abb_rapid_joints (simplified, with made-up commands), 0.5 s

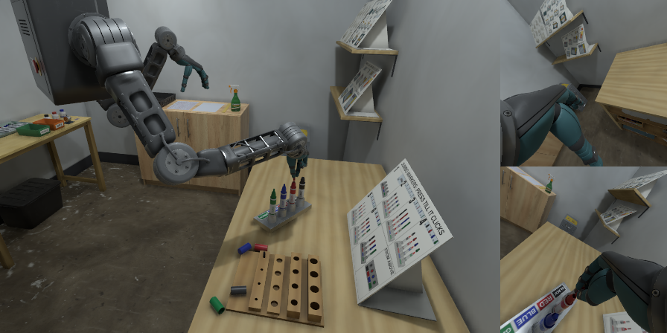R joints 5 32 9 86 56 -61 -39, 547 -437 183, 10 3 -99, 91 41 11, 0, tips 15 41 124, 24 55 125, 6 51 125, -10 41 63. L joints 20 -7 -27 128 -15 -115 18, 454 70 421, 0 0 -100, -100 0 0, 96, tips 15 12 123, 21 -106 124, 4 -106 125, -13 -107 122. Torso joints 568. Camera -189 -1026 669, 59 67 -44, 76 -65 2
T_ROB_R: MoveAbsJ [4.8,32.5,8.7,86.4,56.3,-60.6,-39.4], v10, fine, tool0;
T_ROB_R: g_MoveTo 0.0;
T_ROB_R: Set_thumb [15.2,40.8,124.1];
T_ROB_R: Set_index [24.2,54.7,125.4];
T_ROB_R: Set_middle [6.1,50.7,124.7];
T_ROB_R: Set_ring [-10.1,40.9,62.9];
T_ROB_L: MoveAbsJ [19.8,-7.2,-27.1,128.4,-15.5,-115.1,17.7], v10, fine, tool0;
T_ROB_L: g_MoveTo 96.0;
T_ROB_L: Set_thumb [15.1,12.0,123.1];
T_ROB_L: Set_index [21.1,-105.7,124.2];
T_ROB_L: Set_middle [4.0,-106.2,125.3];
T_ROB_L: Set_ring [-12.5,-106.9,121.5];
Set_torso [568.4];

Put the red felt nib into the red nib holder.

T_ROB_R: MoveAbsJ [4.6,31.6,8.2,84.4,56.6,-58.6,-41.3], v40, fine, tool0;
T_ROB_R: Set_thumb [15.0,43.0,123.4];
T_ROB_R: Set_index [23.6,54.0,124.4];
T_ROB_R: Set_middle [6.0,50.2,124.5];
T_ROB_R: Set_ring [-10.1,40.5,62.9];
